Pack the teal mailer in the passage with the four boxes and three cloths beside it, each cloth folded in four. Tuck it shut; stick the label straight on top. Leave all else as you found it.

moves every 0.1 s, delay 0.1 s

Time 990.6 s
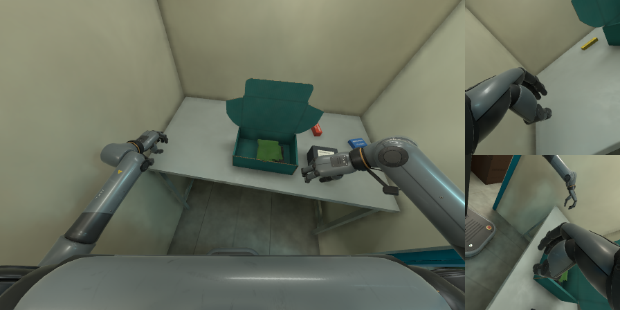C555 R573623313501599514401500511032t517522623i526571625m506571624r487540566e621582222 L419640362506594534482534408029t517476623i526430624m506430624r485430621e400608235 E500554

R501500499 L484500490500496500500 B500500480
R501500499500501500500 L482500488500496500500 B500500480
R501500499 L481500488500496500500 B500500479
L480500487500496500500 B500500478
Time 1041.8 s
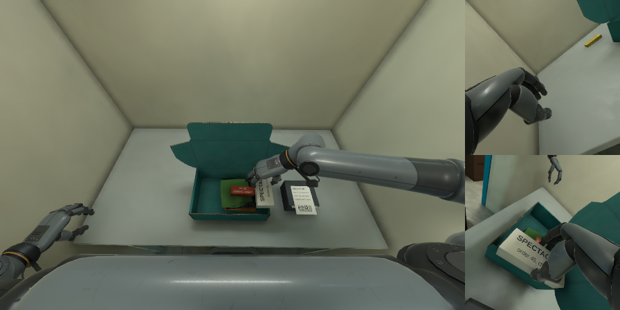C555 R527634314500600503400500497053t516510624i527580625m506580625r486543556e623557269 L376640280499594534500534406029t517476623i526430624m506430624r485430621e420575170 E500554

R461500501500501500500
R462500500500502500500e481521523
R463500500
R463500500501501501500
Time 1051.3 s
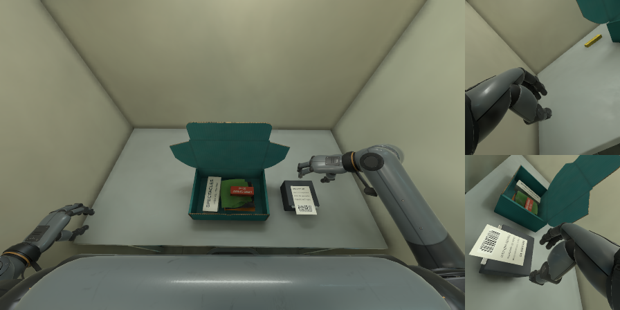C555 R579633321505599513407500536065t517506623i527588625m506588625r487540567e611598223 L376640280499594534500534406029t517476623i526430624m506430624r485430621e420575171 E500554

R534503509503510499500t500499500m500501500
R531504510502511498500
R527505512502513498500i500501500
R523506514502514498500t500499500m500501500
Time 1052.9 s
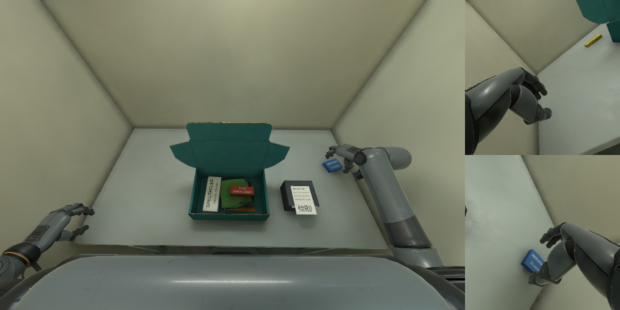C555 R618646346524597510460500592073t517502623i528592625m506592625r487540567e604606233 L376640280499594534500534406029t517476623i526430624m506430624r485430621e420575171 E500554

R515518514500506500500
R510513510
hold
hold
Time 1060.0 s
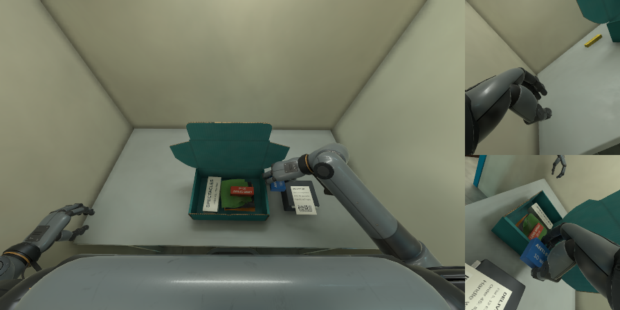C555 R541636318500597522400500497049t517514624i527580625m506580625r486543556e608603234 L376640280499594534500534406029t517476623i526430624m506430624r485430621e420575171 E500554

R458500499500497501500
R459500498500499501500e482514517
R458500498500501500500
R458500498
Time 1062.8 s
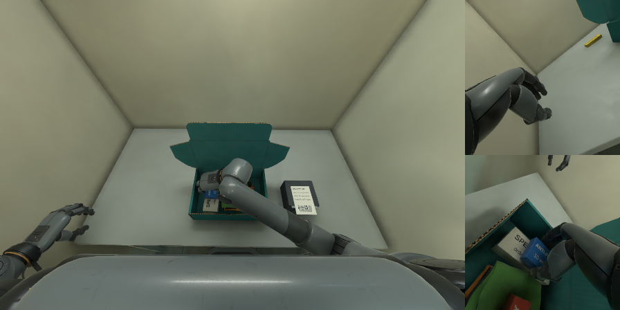C555 R480652316501597522400500504049t517514624i527580625m506580625r486543556e574620256 L376640280499594534500534406029t517476623i526430624m506430624r485430621e420575171 E500554

hold
hold
hold
R500501500
R500502500
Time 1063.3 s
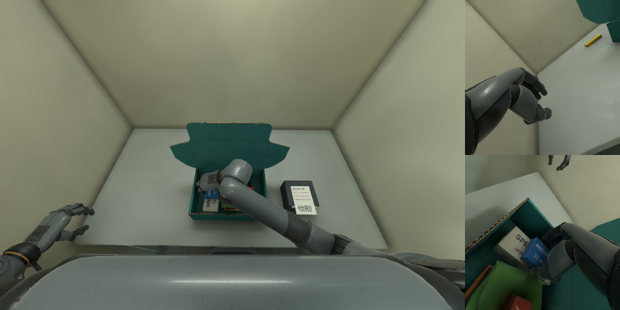C555 R480652316501597522400500504049t517514624i527580625m506580625r486543556e574620255 L376640280499594534500534406029t517476623i526430624m506430624r485430621e420575171 E500554

R500502500
R500502500
hold
hold
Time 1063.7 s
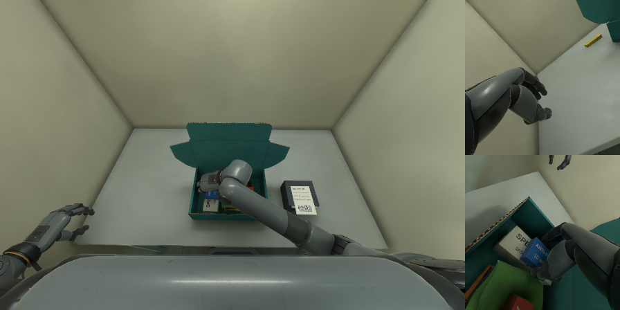C555 R480654316501597522400500504049t517514624i527580625m506580625r486543556e574620255 L376640280499594534500534406029t517476623i526430624m506430624r485430621e420575171 E500554

hold
R500501500
R500502500
R500502500
R499502500
hold
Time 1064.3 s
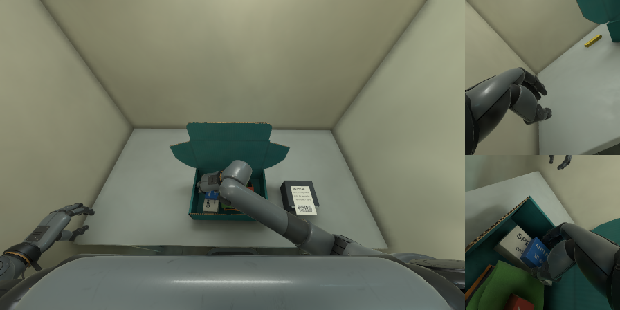C555 R479654316501597522400500504049t517514624i527580625m506580625r486543556e574620255 L376640280499594534500534406029t517476623i526430624m506430624r485430621e420575171 E500554

hold
Ri500491499
R501501500t501514498i500493500m500492498
R501500499t500505500i500498500m500497500
Rt500499500i500501500m500501500
R501500500t500499500i500501500m500501500
R501499500t500499500i500502500m500502500
R501491500t500498500i500502500m500502500
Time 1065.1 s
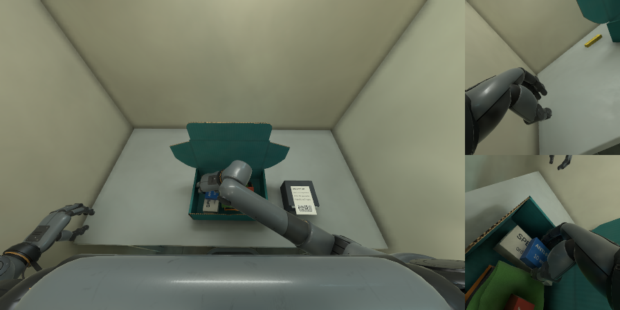C555 R480654316501597522400500504053t516512624i527581625m506581625r486543556e574620255 L377640280499594534500534406029t517476623i526430624m506430624r485430621e420575171 E500554

R501483499t500496500i500504500m500505500r500499502
R501479499m500503500r500499505e498501501
R503479499t500498500i500502500r500498506
R506480499r500498506
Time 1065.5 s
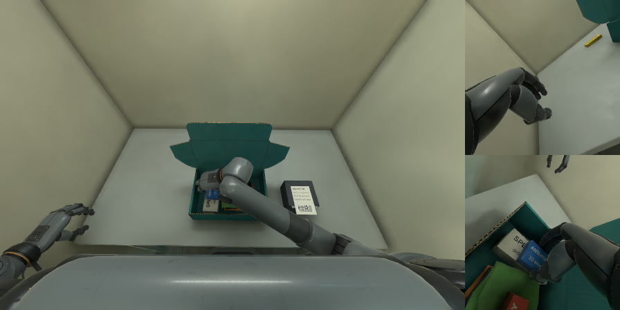C555 R480648315501597523400500504059t516509624i527585625m506585625r487542558e574619256 L376640280499594534500534406029t517476623i526430624m506430624r485430621e420575171 E500554

R510480499r500499505
R513480499r500500504
R512481498
R507488499
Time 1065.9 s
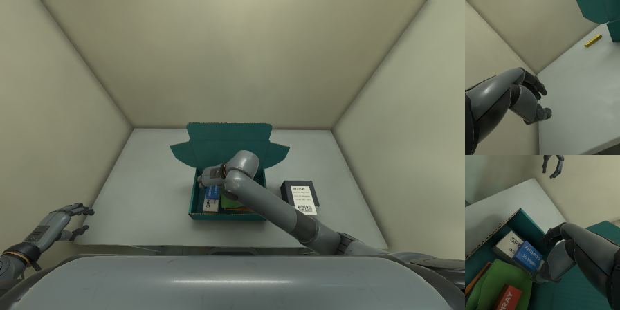C555 R484639315501597523400500504060t516508624i527585625m506585625r487540565e576619256 L377640280499594534500534406029t517476623i526430624m506430624r485430621e420575170 E500554

hold
R500500500
hold
hold
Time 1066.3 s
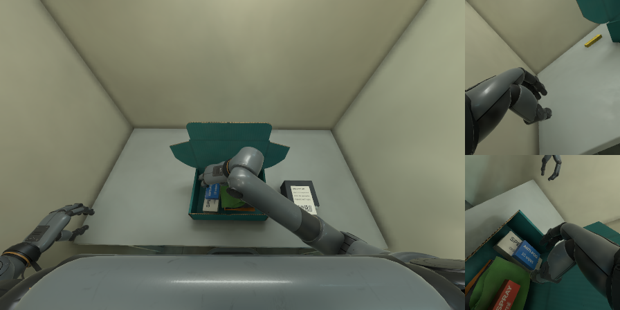C555 R486636314501597522400500504060t516508624i527585625m506585625r487540566e577618257 L377640280499594534500534406029t517476623i526430624m506430624r485430621e420575170 E500554

Lt500504501i500494502m500498501r500501500
Lt500515502i501484503m500489502r501512493
Lt500527501i503472501m500476502r502526477
Lt501530498i503472498m500469500r502529457
Lt501523496i502481496m500474498r501518458
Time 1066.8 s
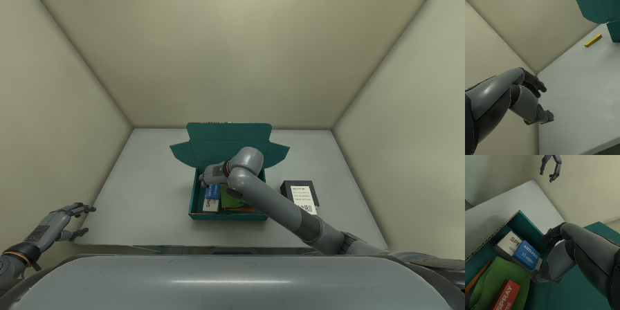C555 R486636314501597522400500504060t516508624i527585625m506585625r487540566e577618257 L376640280499594534500534406057t516490626i527414627m506419627r486443613e420575171 E500554

Li501491497r500504470
Lr500500489
Lr500499495
hold
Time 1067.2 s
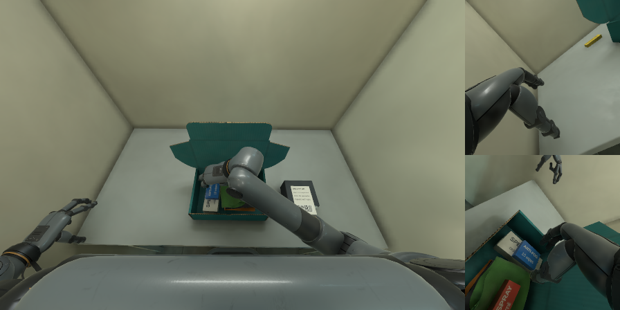C555 R486636314501597522400500504060t516508624i527585625m506585625r487540566e577618257 L376640280499594534500534406096t517512622i529398625m506393625r487460569e420575171 E500554

hold
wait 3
R511498499496505502500 L507498516498506500500e494512508
R521496498493510503500 L514496531497512501500e488526519
R525496499491512503500 L517494538496514501500e486532525
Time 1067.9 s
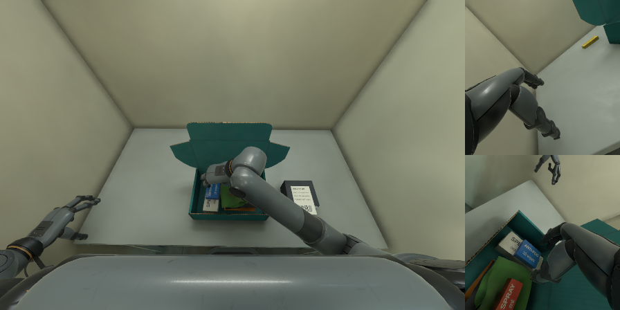C555 R489636314500598519400499509060t516508624i527585625m506585625r487540566e578619256 L379640285501594533494533406096t517513622i529397625m506393625r487460567e419577172 E500554

R525496499491512503500 L517494538496513501500e485531529
R526496498491512503500 L517494538496513501500e478522530
R525496497491512503500 L517494538496514502500
R525496498491512503500 L517495537497514501500
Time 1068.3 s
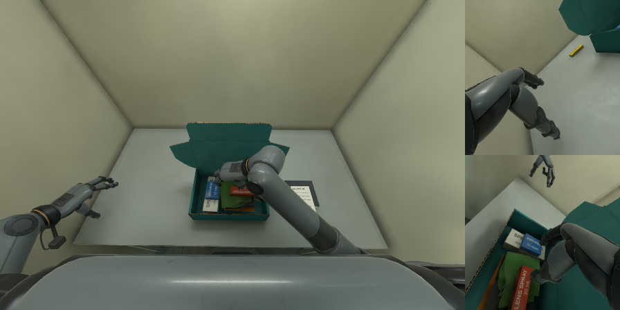C555 R500634313498600506404496527060t516508624i527585625m506585625r487540566e581619247 L386638301505596526475527407096t517513622i529397625m506393625r487460567e411589184 E500554

R525496498491511503500 L517494537497513501500
R525496498491511503500 L517495537496513501500
R526496498491512503500e501500483 L517495537496513501500
R526496498491512503500 L517496536497514501500
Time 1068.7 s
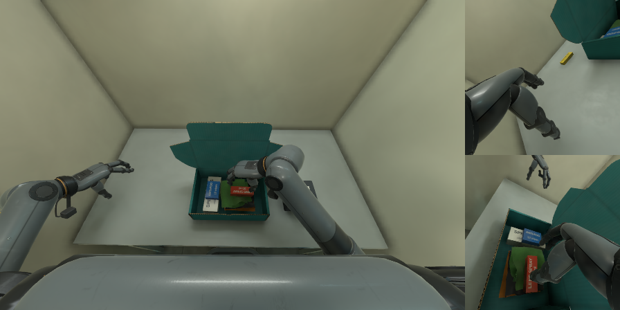C555 R510632311493599493410496543060t516508624i527585625m506585625r487540566e584618240 L393636317509598519456521413096t517513622i529397625m506393625r487460567e397591199 E500554

R524497498491511503500 L517497533497514501500
R524496498491511503500 L518498531497514502500
R524497499491512503500 L517500530498514503500
R524497499492511506500 L517502528499514503500
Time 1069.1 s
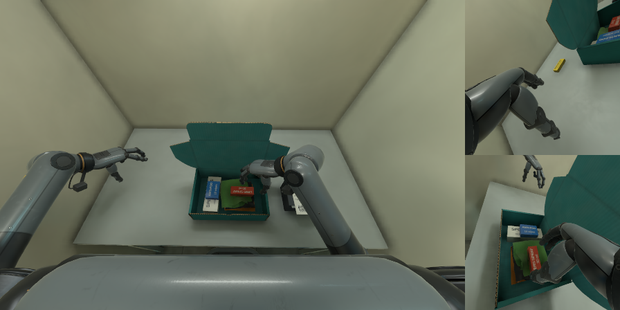C555 R521630310485597482419499559060t516508624i527585625m506585625r487540566e585618233 L401635331510599512438516423096t517513622i529397625m506393625r487460567e388591218 E500554

R523497499493510508500 L517502527499514503500
R522497499494510509500 L517503526499515503500
R521498500494511510500 L517503525499515503500
R520498500494511510500e490501485 L517503525499515502500
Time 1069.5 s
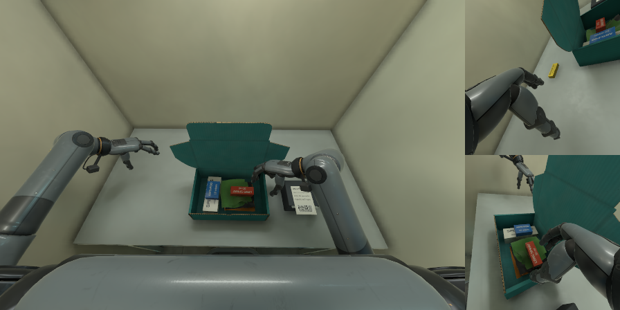C555 R530629310470592476430496571060t516508624i527585625m506585625r487540566e584617226 L408636343508599508422511439096t517513622i529397624m506393625r487460567e385591236 E500554

R521498500493510510500e490501488 L517503526498515503500
R521498500493510510500 L517504526498514503500
R521499500493510510500 L518504526499514503500
R520499499494510509500 L518504525499514503500
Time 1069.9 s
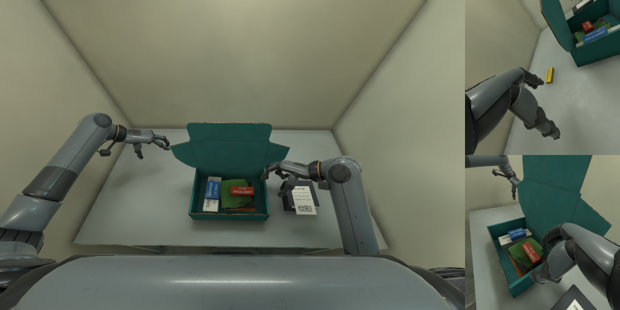C555 R538628310453584473443494582060t516508624i527585625m506585625r487540566e580618220 L415638354505600503410506457096t517513622i529397624m506393625r487460567e387591255 E500554

R520498499494510509500 L519504524499515503500
R521498499493510510500 L521505521499515503500
R521499500493510510500 L523506518499514503500
R520499500494510510500 L526508514499511502500
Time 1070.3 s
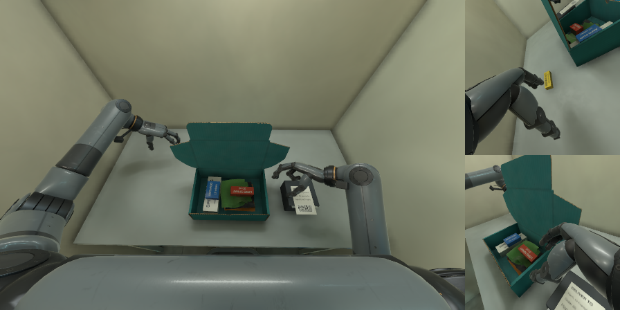C555 R547627310437573473456495590060t516508624i527585625m506585625r487540566e578618216 L423640364501600501402502479096t517513622i529397624m506393625r487460567e394590272 E500554

R520499500494511510500 L530510511500509501500
R519499500494511510500 L533512507500507500500
R518499501494510510500t500498500i500502500m500502500 L536513504500507500500
R517500503496509510500e499500497 L537514502501507500500
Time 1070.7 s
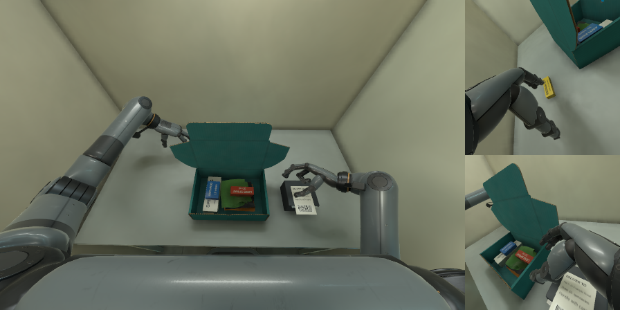C555 R554626310423560478472498596060t516508624i527585625m506585625r487540566e575618214 L436645368500600499400500492096t517513622i529397624m506393625r487460567e403590282 E500554

R516501505498509511500t500497500i500503500m500503500e503498494 L537514502501507500500
R516501505499509512500m500503500e502498495 L537514501500507500500
R515501506499509512500t500497500i500503500e501498496 L535512501500507500500
R513502507499510511500t501497500i500503500m500503500e499499497 L522508500
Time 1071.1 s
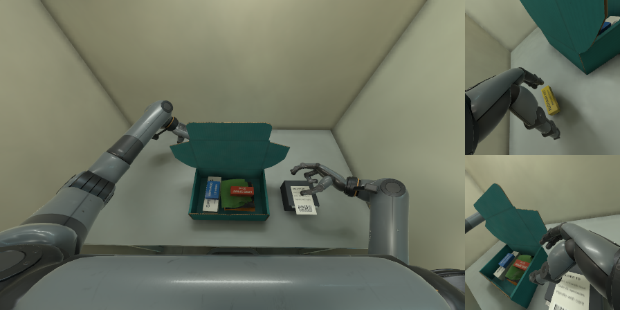C555 R561625313412545487485498599066t516505624i527588625m506589625r487540566e575617212 L452651369500600500400500503096t517513622i529396624m506393625r487460567e411593287 E500554

R513502507499510511500e500499497 L507502500501502500500
R513501507499509511500t500496500i500503500m500504500e498500498 L500500500
R513501507499509511500t500497500i500503500e499499499 L499500500500500500500
R513502507499509512500t500496500i500504500m500504500e498500499
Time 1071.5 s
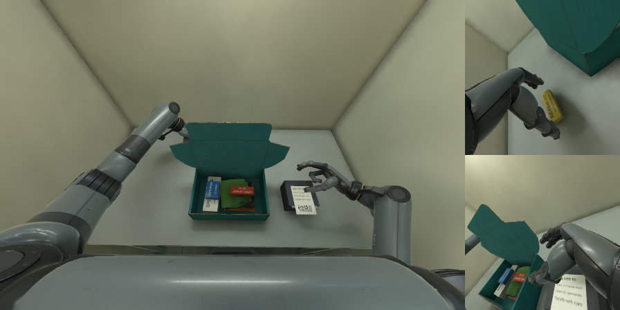C555 R567625316405530499499498600074t517502624i528592625m506592625r487540566e575617211 L456652369500600500400500506096t517513622i529396624m506393625r487460567e414593289 E500554

R513503507499509511500e500499497 L500500500
R508502505500506507500e501499497
Re500499499
hold
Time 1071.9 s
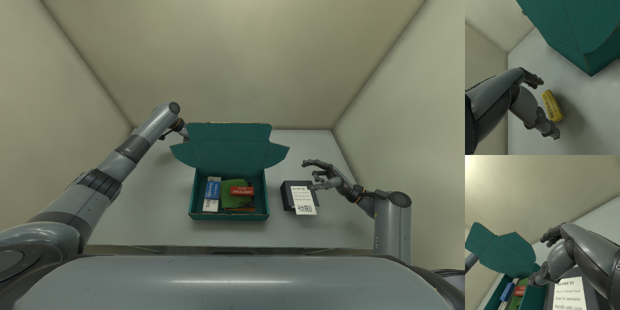C555 R570626319402517509509500600080t517499624i528595625m506595625r487540566e575616211 L456652369500600500400500506096t517513622i529396624m506393625r487460567e414593289 E500554

hold
hold
hold
hold
hold
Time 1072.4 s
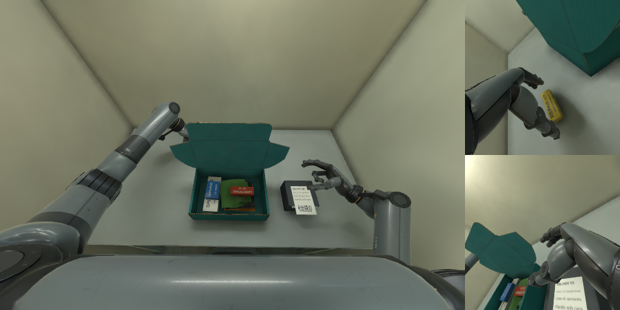C555 R570626319402517509509500600080t517498624i528595625m506595625r487540566e575616211 L456653369500600500400500506096t517513622i529396624m506393625r487460567e414593289 E500554

hold
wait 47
L503506501500500499500
L505511502500501497500
L507513503500501497500
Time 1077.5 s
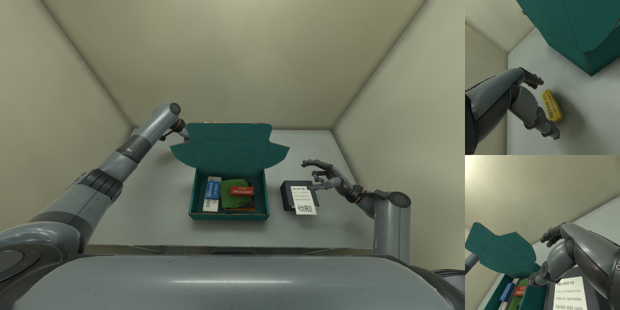C555 R570626319402517509509500600080t517498624i528595625m506595625r487540566e575616211 L457654369501600500400501506096t517513622i529396624m506393625r487460567e415594289 E500554

L507513503500501497500
L504514502
L501514501
L500515500
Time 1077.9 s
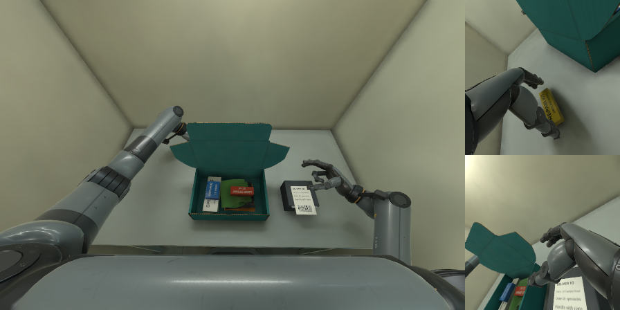C555 R570626319402517509509500600080t517498624i528595625m506595625r487540566e575616211 L459660370505600500400505508096t517513622i529396624m506393625r487460567e419594291 E500554

L500514499
L500508500
hold
hold
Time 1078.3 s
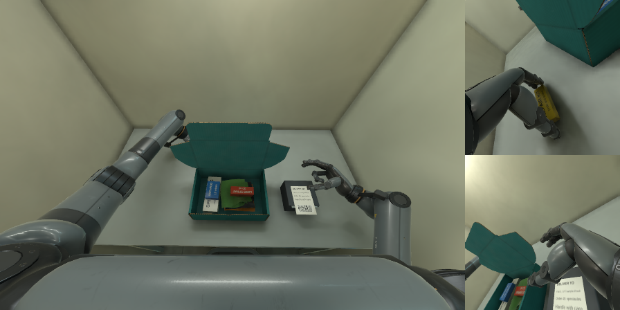C555 R570626319402517509509500600080t517498624i528595625m506595625r487540566e575616211 L459665370505600500400505508096t517513622i529396624m506393625r487460567e421595292 E500554

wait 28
Lt500497501i500501500m500504500
L500502500500500501500m500503500
L501503500
hold
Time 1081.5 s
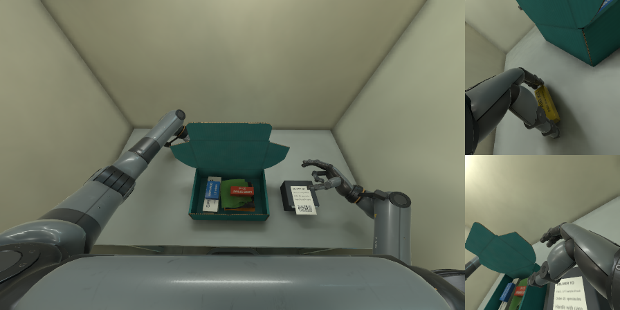C555 R570626319402517509509500600080t517498624i528595625m506595625r487540566e575616211 L459665370504600500400504507096t517511622i529399625m506396625r487460567e422595292 E500554

hold
hold
Lt499491501i500502499m500505500
hold
Lm500505500
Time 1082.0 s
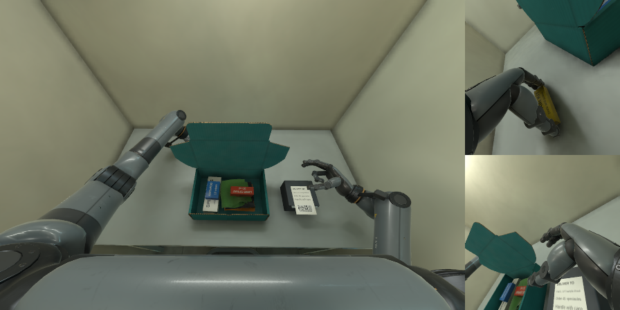C555 R570626319402517509509500600080t517498624i528595625m506595625r487540566e575616211 L459666370504600500400504508093t517508623i528400626m506397625r487460567e422595292 E500554

Lt500500501i500497500m500505500
Lt501494501i500503501m500502500r500500499
Lt501486501i499507501m500505500r500500497
Lt501478501i499511501m500508500
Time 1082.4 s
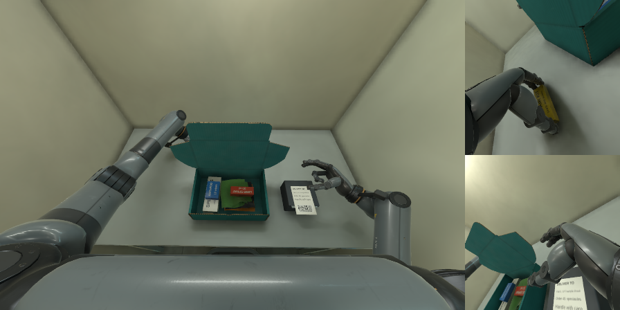C555 R570626319402517509509500600080t517498624i528595625m506595625r487540566e575616211 L459666370504600500400504508089t516506624i529399625m506401624r487460567e422595292 E500554

Lt500478501i499510501m500510500r500500497
Li499511502m500511501r500500497
Lt501480501r500500497
Lr500500497
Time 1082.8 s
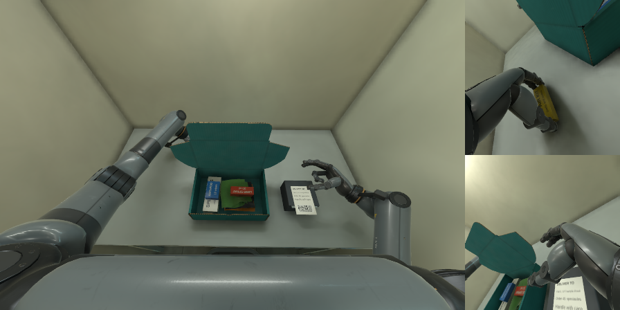C555 R570626319402517509509500600080t517498624i528595625m506595625r487540566e575616211 L459666370504600500400504508084t516502624i528402625m506401624r487460563e422595292 E500554

Lr500500497
hold
Lr500499497
hold
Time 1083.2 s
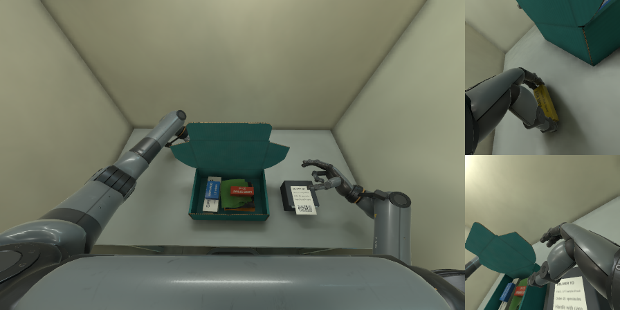C555 R570626319402517509509500600080t517498624i528595625m506595625r487540566e575616211 L459666370504600500400504507084t516502624i528402625m506401625r487460559e422595292 E500554

L499497500
L499491500t502480501m500510500r500499499
L498486500
L497485499
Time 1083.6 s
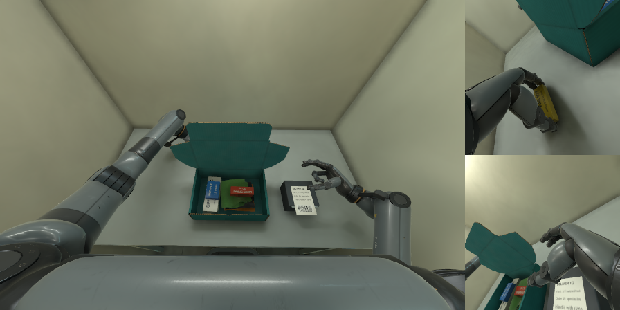C555 R570626319402517509509500600080t517498624i528595625m506595625r487540566e575616211 L459664370504600500400504508084t516502624i528402625m506401625r487459557e421595292 E500554

L495485499
L492485499
L487484499
L483484499500499500500
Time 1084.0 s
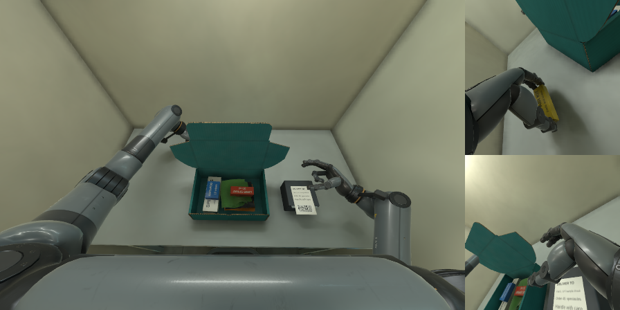C555 R570626319402517509509500600080t517498624i528595625m506595625r487540566e575616211 L457657370503600500400503507084t516502624i528402625m506401625r487458557e417594290 E500554

L478482498
L474482497500498501500
L472482495
L471483494500499501500
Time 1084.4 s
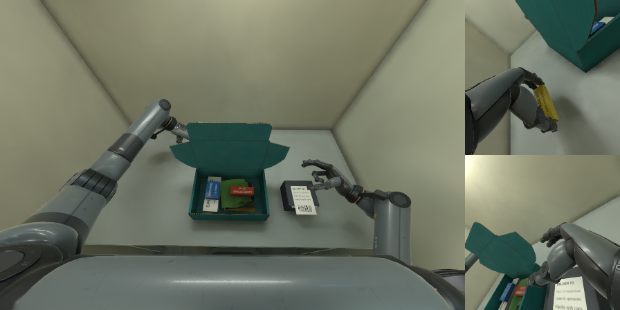C555 R570626319402517509509500600080t517498624i528595625m506595625r487540566e575616211 L448650369503600500400503506084t516502624i528402625m506401625r487458557e411592288 E500554

L470484492500498501500
L471487488499497501500
L471488485499497501500e478494483
L471489482500497501500
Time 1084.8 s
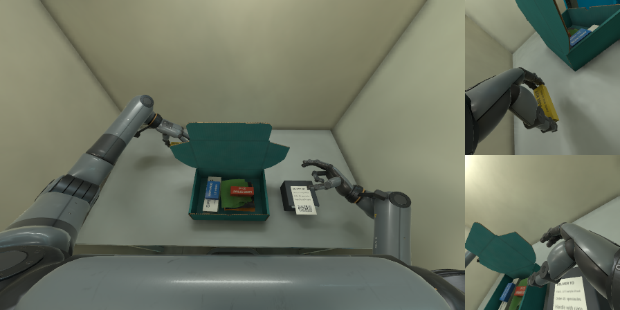C555 R570626319402517509509500600080t517498624i528595625m506595625r487540566e575616211 L435643366501600500400501502084t516502624i528402625m506401625r487458557e403590282 E500554

L474491479500497500500
L477492476499497500500
L480493472
L484493468500498500500
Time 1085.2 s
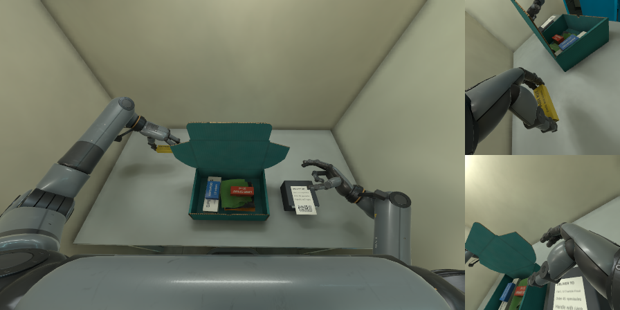C555 R570626319402517509509500600080t517498624i528595625m506595625r487540566e575616211 L424639357501600500400501498084t516502624i528402625m506401625r487458557e394589272 E500554

L490495466500497500500
L496496464
L502497464499499500500
L506498465499499500500
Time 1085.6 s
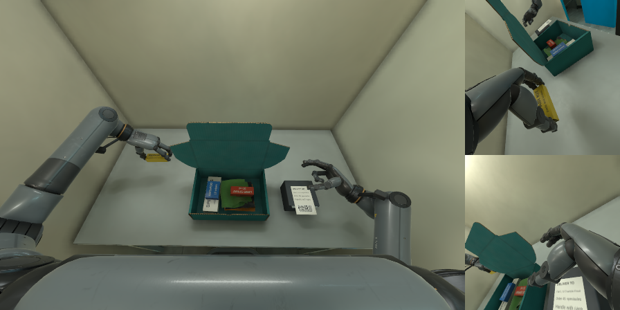C555 R570626319402517509509500600080t517498624i528595625m506595625r487540566e575616211 L419636342500600501400500494084t516502624i528402625m506401625r487458557e386588257 E500554

L510498467
L515499469
L519499472
L522499474
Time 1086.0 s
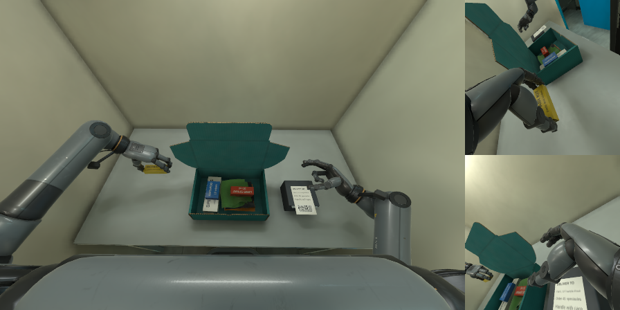C555 R570626319402517509509500600080t517498624i528595625m506595625r487540566e575616211 L423636328500600501400500493084t516502624i528402625m506401625r487458557e383586243 E500554

L526499477
L531500479499501499500
L535500482499502499500
L538500484500502499500
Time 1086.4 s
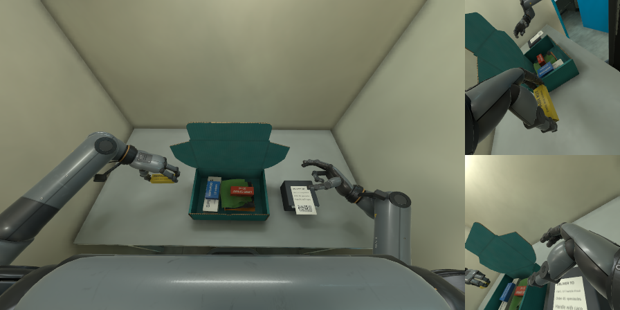C555 R570626319402517509509500600080t517498624i528595625m506595625r487540566e575616211 L435635318500600500400500494084t516502624i528402625m506401625r487458557e382586236 E500554

L541500486500502499500
L542501487
L542501490500501499500
L542501491500501498500
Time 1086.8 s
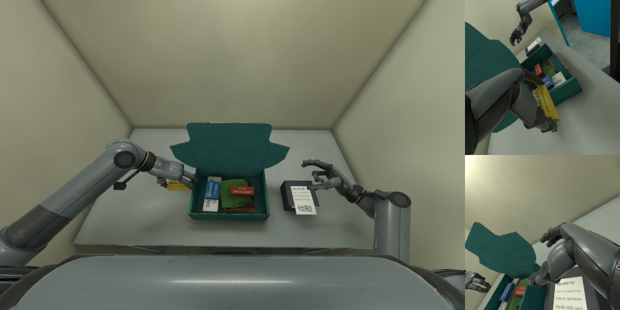C555 R570626319402517509509500600080t517498624i528595625m506595625r487540566e575616211 L452635312501600500400501496084t516502624i528402625m506401625r487458557e384589237 E500554

L542501493500502498500
L543502494
L543503495500501499500
L542503496
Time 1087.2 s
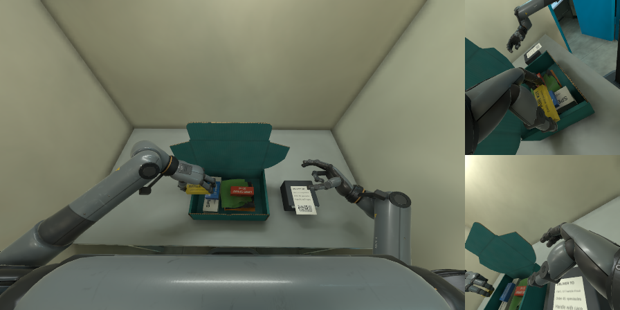C555 R570626319402517509509500600080t517498624i528595625m506595625r487540566e575616211 L471636308503600500400503498084t516502624i528402625m506401625r487458557e389596244 E500554

L540503496500501499500
L537505496
L534507496501501499500
L530509496
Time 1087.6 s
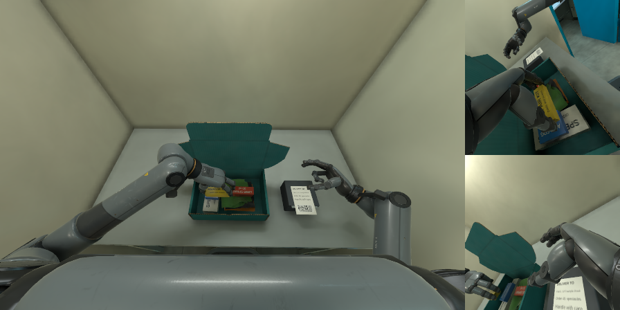C555 R570626319402517509509500600080t517498624i528595625m506595625r487540566e575616211 L488638307503600499400503500084t516502624i528402625m506401625r487458557e397603252 E500554

L526511497
L524513497
L521514497e517512502
L520515497
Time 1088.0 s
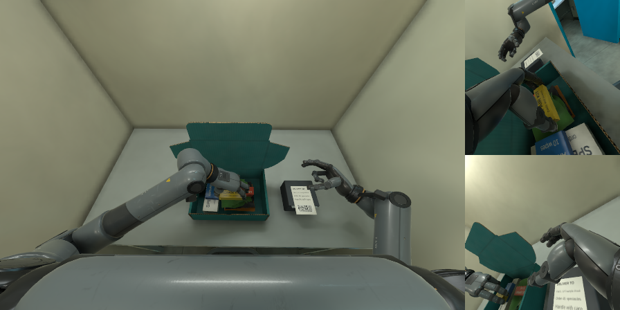C555 R570626319402517509509500600080t517498624i528595625m506595625r487540566e575616211 L500643306503600500400503500084t516502624i528402625m506401625r487458557e404608256 E500554

L515512498
L507505499
hold
hold
